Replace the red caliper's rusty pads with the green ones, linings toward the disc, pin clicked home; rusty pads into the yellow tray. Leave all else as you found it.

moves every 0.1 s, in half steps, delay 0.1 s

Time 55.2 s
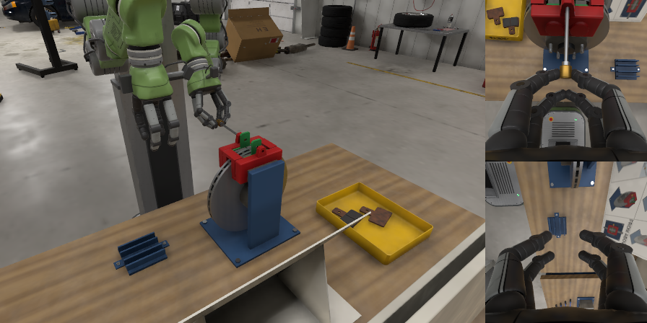C531 R454572394500600500558500418040t518472646i518528647m482528647r482472646e416535456 L479591454531584456418500442010t518512646i518486646m482495645r482505646e462578547

L516500478
L519498474
L519496474500500500500
L521496474
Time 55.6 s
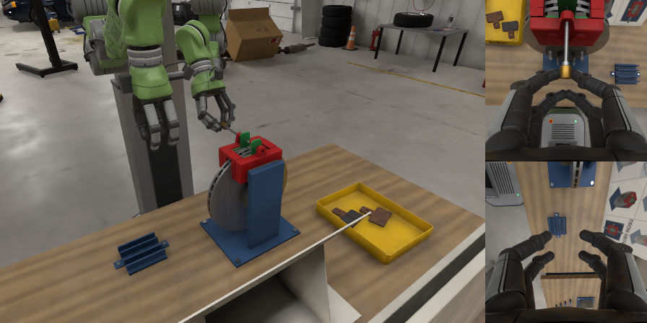C531 R454572394500600500558500418040t518472646i518528647m482528647r482472646e416535456 L482591449531585457419500442010t518512646i518486646m482495645r482505646e463578543

L523498472
R502500500 L526498466
L528500463
L528498463
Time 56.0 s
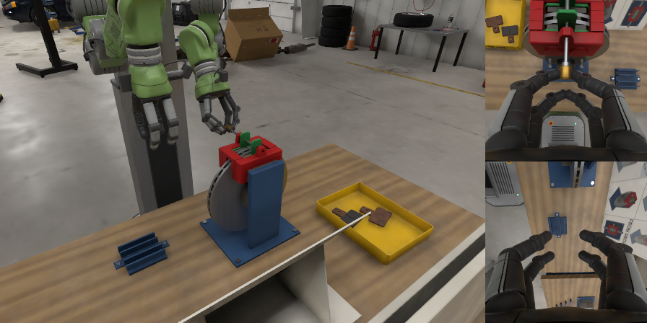C531 R454572395500600500558500418040t518472646i518528647m482528647r482472646e416535456 L486591443531585457419500442010t518512646i518486646m482495645r482505646e464576537

L526498466
L523496470
L521496476
L514498483
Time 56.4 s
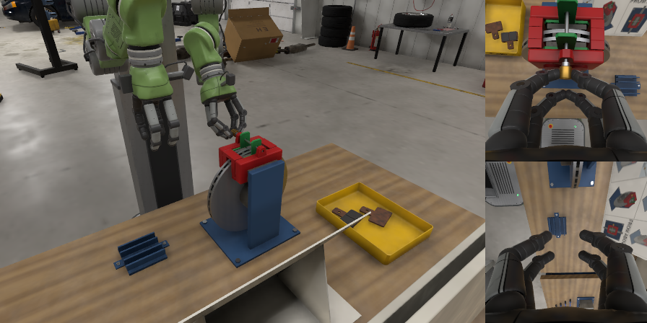C531 R454572394500600500558500418040t518472646i518528647m482528647r482472646e416535456 L490591437531585457419500442010t518512646i518486646m482495645r482505646e466575532

L509498491
hold
hold
L504498498t501479489i500531484m500528482r500471481
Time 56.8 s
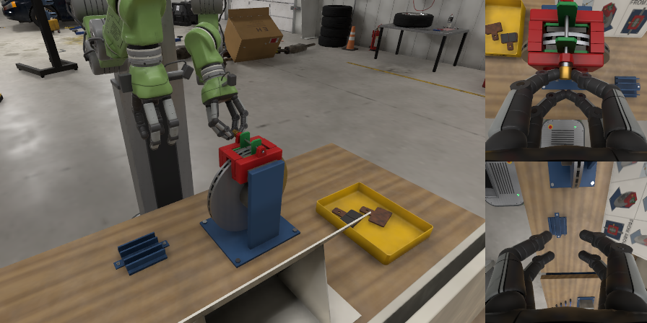C531 R454572395500600500558500418040t518472646i518528647m482528647r482472646e416535456 L491591437531585457419500442010t518512646i518486646m482495645r482505646e466575531

L500498502t500493497i500511496m500510495r500489495
L500500502t500501500i500500501m500499500r500501500
Lt500501500i500499500
Lt500501500i500499500m500499500r500502500
